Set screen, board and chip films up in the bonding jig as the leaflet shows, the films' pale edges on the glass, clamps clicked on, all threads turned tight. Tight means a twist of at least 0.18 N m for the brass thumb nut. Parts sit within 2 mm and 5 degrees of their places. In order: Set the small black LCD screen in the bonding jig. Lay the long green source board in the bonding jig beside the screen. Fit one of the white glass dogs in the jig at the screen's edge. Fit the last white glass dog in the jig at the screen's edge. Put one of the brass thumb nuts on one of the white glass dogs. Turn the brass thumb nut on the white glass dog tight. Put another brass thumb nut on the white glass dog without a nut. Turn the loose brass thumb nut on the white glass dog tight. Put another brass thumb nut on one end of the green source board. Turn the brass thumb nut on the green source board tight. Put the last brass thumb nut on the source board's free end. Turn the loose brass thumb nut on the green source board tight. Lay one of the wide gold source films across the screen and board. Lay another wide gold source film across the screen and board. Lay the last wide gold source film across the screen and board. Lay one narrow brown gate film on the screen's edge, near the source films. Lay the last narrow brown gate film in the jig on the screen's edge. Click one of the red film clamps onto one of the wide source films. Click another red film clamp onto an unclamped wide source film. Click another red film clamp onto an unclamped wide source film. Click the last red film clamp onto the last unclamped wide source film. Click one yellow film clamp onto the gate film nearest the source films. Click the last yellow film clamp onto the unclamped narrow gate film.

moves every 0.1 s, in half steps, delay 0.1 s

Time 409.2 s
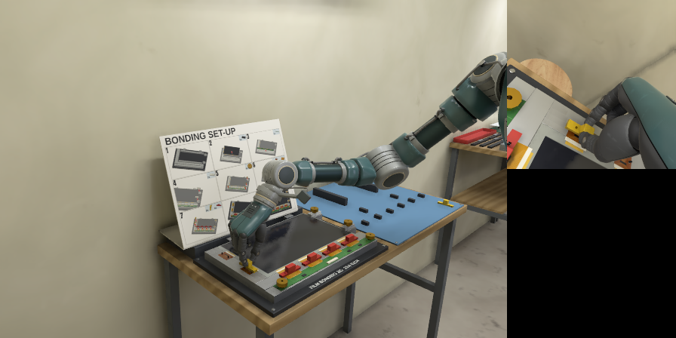C517 R498625474497600498425496434000t515536624i516558625m507545563r490543556l478542551e591580524

hold
hold
hold
R502506498t503521492i504478491m500500501
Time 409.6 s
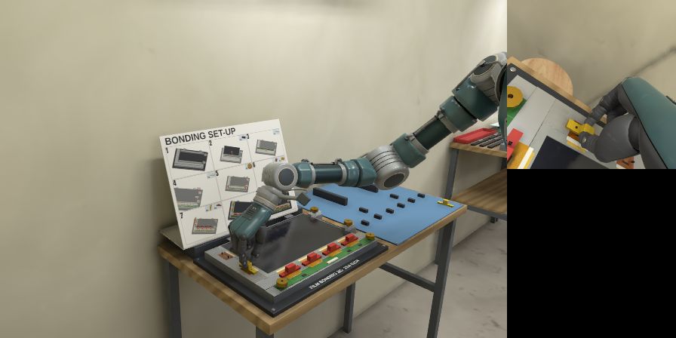C517 R498626474497600498425497434000t515537624i516558625m507545563r490543556l478542551e591581523

R502514498t505528487i506471485
R504520498t505529487
R504528500m500500499
R504534500t504529487r500501500
